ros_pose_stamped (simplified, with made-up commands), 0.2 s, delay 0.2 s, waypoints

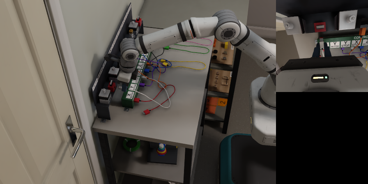R 732 149 113, 17 -2 -98, -11 -99 0, 13. Base. Camera 438 1260 1314, 14 -66 -73, -99 -15 -6
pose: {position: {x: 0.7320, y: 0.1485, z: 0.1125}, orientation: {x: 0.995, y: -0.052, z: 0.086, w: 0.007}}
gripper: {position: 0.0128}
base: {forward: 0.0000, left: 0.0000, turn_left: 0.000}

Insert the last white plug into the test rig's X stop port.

pose: {position: {x: 0.7428, y: 0.1467, z: 0.1080}, orientation: {x: 0.995, y: -0.052, z: 0.088, w: 0.007}}
gripper: {position: 0.0000}
base: {forward: -0.0005, left: 0.0000, turn_left: 0.000}
